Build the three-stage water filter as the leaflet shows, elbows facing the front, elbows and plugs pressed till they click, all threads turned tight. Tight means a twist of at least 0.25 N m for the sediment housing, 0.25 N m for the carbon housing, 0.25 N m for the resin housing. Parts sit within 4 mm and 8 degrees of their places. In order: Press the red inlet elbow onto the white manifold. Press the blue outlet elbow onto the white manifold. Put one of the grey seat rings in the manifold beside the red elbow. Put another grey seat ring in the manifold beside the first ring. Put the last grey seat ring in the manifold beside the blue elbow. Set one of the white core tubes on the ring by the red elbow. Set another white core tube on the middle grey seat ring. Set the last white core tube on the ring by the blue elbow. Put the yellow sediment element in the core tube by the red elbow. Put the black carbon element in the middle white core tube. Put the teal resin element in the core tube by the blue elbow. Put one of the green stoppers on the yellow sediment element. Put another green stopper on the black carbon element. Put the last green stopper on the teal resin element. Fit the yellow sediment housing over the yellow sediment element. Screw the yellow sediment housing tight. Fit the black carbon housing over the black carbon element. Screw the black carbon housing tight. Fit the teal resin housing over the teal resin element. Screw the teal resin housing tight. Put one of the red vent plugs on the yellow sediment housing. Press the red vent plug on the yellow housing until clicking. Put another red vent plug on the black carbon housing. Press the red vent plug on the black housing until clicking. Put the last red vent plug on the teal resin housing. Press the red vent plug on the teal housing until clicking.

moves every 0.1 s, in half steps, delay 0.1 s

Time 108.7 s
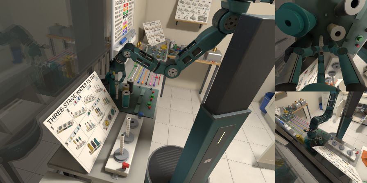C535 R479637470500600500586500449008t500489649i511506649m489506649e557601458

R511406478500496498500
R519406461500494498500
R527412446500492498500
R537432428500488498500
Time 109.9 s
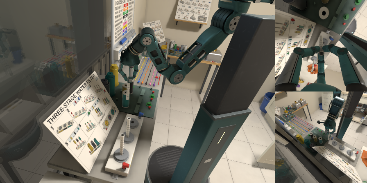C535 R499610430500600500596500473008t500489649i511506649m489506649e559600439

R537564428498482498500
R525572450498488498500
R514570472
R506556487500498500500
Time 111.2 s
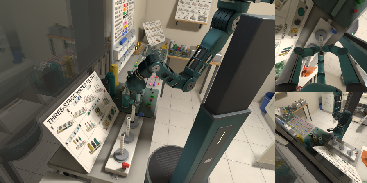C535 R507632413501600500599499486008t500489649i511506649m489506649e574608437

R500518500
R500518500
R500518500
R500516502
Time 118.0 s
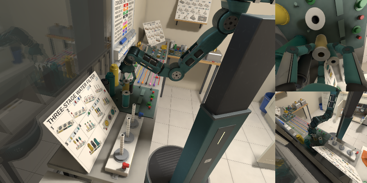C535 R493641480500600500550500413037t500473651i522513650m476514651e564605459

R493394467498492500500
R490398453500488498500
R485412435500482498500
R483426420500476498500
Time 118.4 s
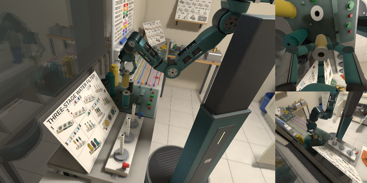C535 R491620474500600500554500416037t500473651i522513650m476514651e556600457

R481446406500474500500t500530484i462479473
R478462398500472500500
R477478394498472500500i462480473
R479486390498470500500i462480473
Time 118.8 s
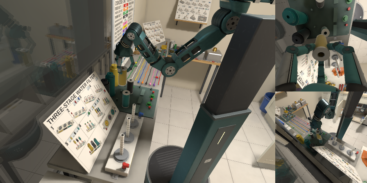C535 R487609455500600500569500427037t500473651i522513650m476514651e549594448

R483492387498470500500i462480473
R487492387500470500500i462480473
R493492388498472500500i462480473
R497490387498472500500i462480473
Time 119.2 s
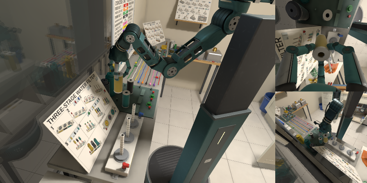C535 R484606433500600500582500443037t500473651i522513650m476514651e547590437

R503490389498472500500i462480473
R509490388498472500500i462480473
R517492389498472500500i462480473
R521492388500472500500i462480473
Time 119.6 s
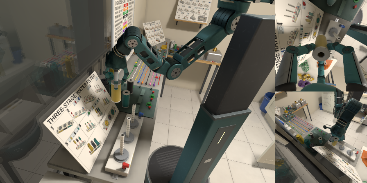C535 R484605410501600499592499461037t500473651i522513650m476514651e548586426

R525490390500474500500i462480473
R530490391498474500500i462480473
R532494393498474500500i462480473
R532500395498474500500i462480473
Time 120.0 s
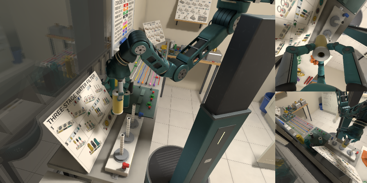C535 R489603387501600500598499479037t500473651i522513650m476514651e551582415

R529506401498476500500i462481473
R527514414498480500500i462481473
R518522441498486500500i461481473
R510528468i461481473
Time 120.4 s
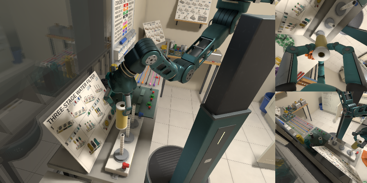C535 R495604367501600499600499496037t500473651i523513650m476514651e555577406

R503522490i461481473
Ri461481473
Ri461481473
R500498502500498500500i461481473
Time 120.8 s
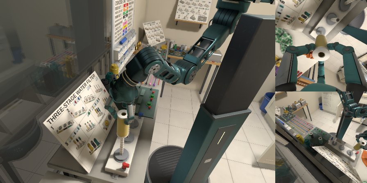C535 R496608362501600499600499499037t500473651i522513650m476514651e556578405

Ri461481473
Ri461481473
Ri461481473
R500502502i461481473
R502508502i461481473
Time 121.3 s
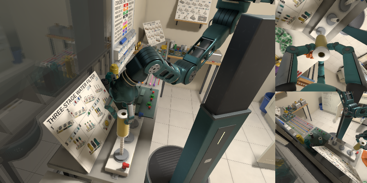C535 R496608362501600499600499500037t500473651i522513650m476514651e556578405

R502512502i461481473
R502514500i461482473
R500514500i461482473
R500516500i461482473m540477469
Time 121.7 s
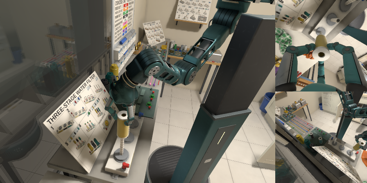C535 R496611363501600499600499500037t500473651i522513650m476514651e557579405

R500514500i461482473
R500514500i461482473
Ri461482473
Ri461482473m541477469
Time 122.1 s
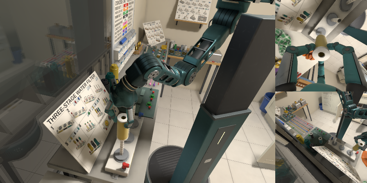C535 R496614362501600499600499499037t500473651i523513650m476514651e557580406

Ri461482473
Ri461482473
R500502502i461482473
R500514502i461482473
R500532500i461482473m541477468
R502550500i461482473
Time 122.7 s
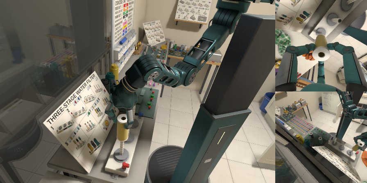C535 R496615363501600499600499500037t500473651i523513650m476514651e557581406

R502562500i461482473
R502570500i461482473
R500570498i461482473
R500570500i461482473
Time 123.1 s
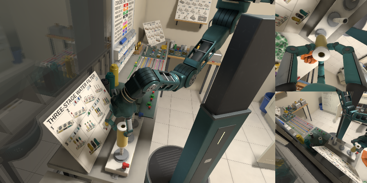C535 R496627362501600499600499500037t500473651i523513650m476514651e559584408

R500562500i461482473
R502550500t499530485i461482473
R502536500t500523489i469485482m533481478
R500518500t500508497i488495496m513493495
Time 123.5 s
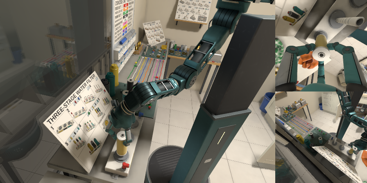C535 R496640362501600499600499500037t500473651i523513650m476514651e560586409

R500506500t500499500i500500501m500500501
Rt500499500i501500500m499500500
Rt500499500i501501500m499501500
Rt500499499i501501499m499501499
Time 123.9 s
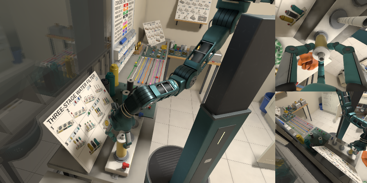C535 R496642362501600499600499500042t500471651i524514652m474515652e560586409

Rt500495500i505503500m496502500
Rt500492501i507504500m494503500
Ri506504501m495503501
Rt500497501
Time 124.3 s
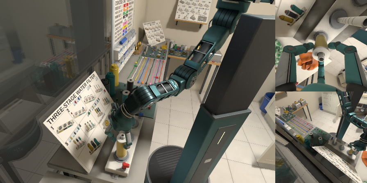C535 R496643362501600499600499500050t500466651i528516651m471517652e560586409

R500496500
R500480500
R500460502t500498500i503501500m498501500
R501436508500502500500
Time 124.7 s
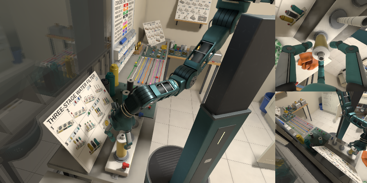C535 R496641362501600499600499500057t500463652i532518652m468519652e560586409

R501422520
R501424548500506500500
R503438578500510500500
R504458602502514500500
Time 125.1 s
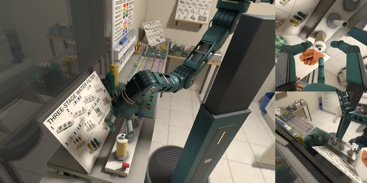C535 R496627367501600499600499498062t500461652i534520652m466520652e560587411

R503474613502516500500
R504488615502516498500
R504496615502518498500
R504502615502518500500
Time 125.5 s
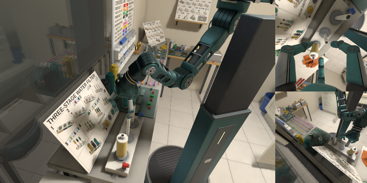C535 R497620388500600498599500487062t500461652i534520652m466520652e561595421

R504506615502520500500
R502508615502520500500
R502508615502522500500
R504510615502522500500
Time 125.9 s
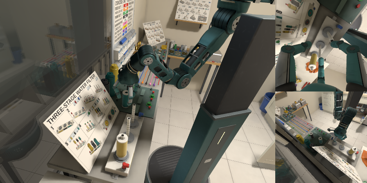C535 R498621411500600499596500474062t500461652i534520652m466520652e563601432

R503510613502524500500
R503510613500524500500
R503510613500524500500
R503510613502526500500
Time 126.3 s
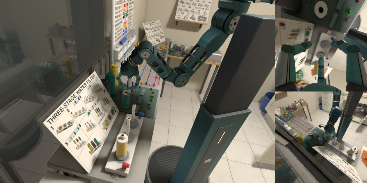C535 R498623435500600499591500458062t500461652i534520652m466520652e565605443

R503510613502526500500
R503510613502526500500
R503514613502526500500
R503516613502526500500
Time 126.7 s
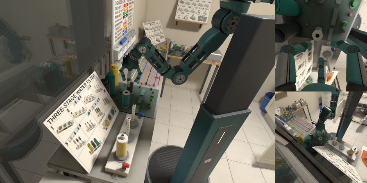C535 R499625458500600499582500442062t500461652i534520652m466520652e566607452

R503520613502524500500
R503524611502524500500
R502530607500524500500
R501538597500520502500
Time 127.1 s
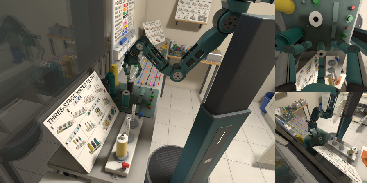C535 R499629481500600500570499429062t500461652i534520652m466520652e567607461

R503546580502516502500
R503548552502510500500
R502540528502506500500
R499524510
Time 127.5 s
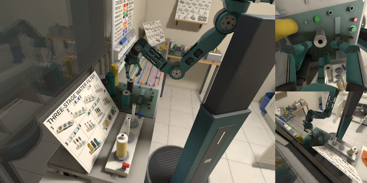C535 R500638498500600499561499421062t500461652i534520652m466520652e568607467

hold
hold
hold
R500524500
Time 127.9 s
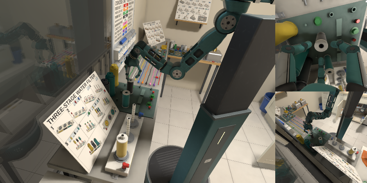C535 R500641499500600500560500420062t500461652i534520652m466520652e569607467

R500546500
R502554500
R500544500
R500526500
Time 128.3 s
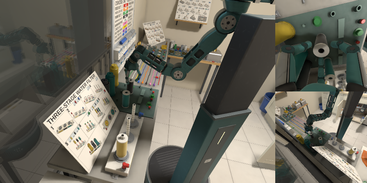C535 R500649499500600500561500420062t500461652i534520652m466520652e571608466

R500510500
hold
Rt500502500i498499500m502499500
Rt500508500i493496500m507496500
Rt500511500i490494500m510494500
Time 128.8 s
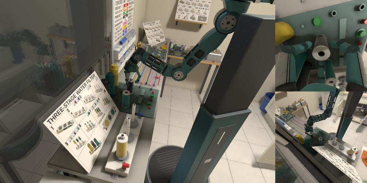C535 R500652499500600500560500420062t500461652i534520652m466520652e572609466

Rt500504499i494497499m506496498
Rt500519493i475486489m525485488
Rt500503500i498499500m502499500
Rt500511497i486492495m513492495
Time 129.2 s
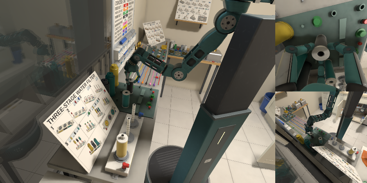C535 R500652499500600500560500420039t500471651i524514651m476514651e572609466

Rt500527486i466481478m534480478
Rt500541473i453473457m548472456
Rt500537477i457475463m544474462
Rt500533480i460477468m542476466
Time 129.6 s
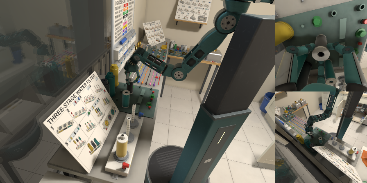C535 R500652499500600500560500420037t500474651i523513650m476514651e572609466

Rt500531482i462478471m540477469
Rt500530483i462479472m540477470
R500496500i463479473
R500484500t500530484i463479473
R500468500i463479473
R499448496
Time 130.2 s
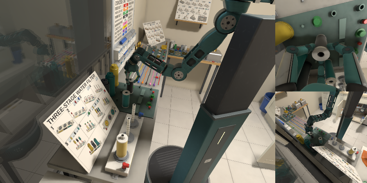C535 R500651499500600500560500420037t500473650i523513651m476514651e572609466

R500430488500498500500
R501414476500494500500t500529484i463480474m539477471
R501408460500492500500
R500412443500488500500
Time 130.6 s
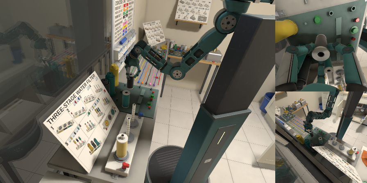C535 R500638497500600500562500421037t500473650i523513651m476514651e569607466

R502418429498484498500i463480474
R503430417498480498500i463480473
R501440407498478500500i463480473
R501454401500476500500i463480474
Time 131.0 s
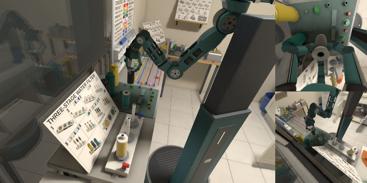C535 R500621483500600500570500428037t500473650i523513651m476514651e563605462

R500460399500474500500i463480474m540477470
R502468397500472498500i463480474
R502474395498472498500i463481474
R502480393498472500500i463481474
